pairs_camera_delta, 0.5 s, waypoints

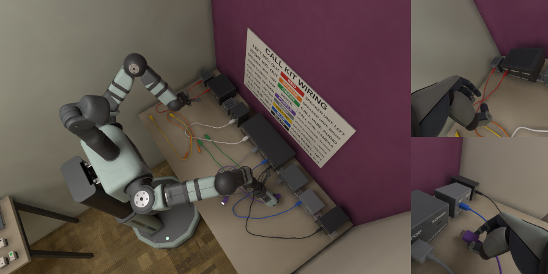R 348 298 1333, 52 11 85, 48 78 -39, 8, tips 14 25 104, 13 52 105, 6 38 53, -8 37 47. L -86 -190 1429, 29 35 89, 24 87 -42, 10, tips 14 -23 91, 15 -55 92, 6 -37 62, -9 -34 55. Base. Camera 1411, -9 -42 -91

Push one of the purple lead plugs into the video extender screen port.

R: position x=+0 y=-1 z=-1 grip=-8 thumb thumb_x=+2 thumb_y=+26 thumb_z=-11 index index_x=+5 index_y=-26 index_z=-13 middle middle_x=+0 middle_y=+0 middle_z=+0 ring ring_x=+0 ring_y=+0 ring_z=+0 | L: position x=+0 y=+0 z=+0 grip=+1 thumb thumb_x=+0 thumb_y=+0 thumb_z=+0 index index_x=+0 index_y=+0 index_z=+0 middle middle_x=+0 middle_y=+0 middle_z=-1 ring ring_x=+0 ring_y=+0 ring_z=+0 | base forward=+0 left=+0 turn_left=+0.0
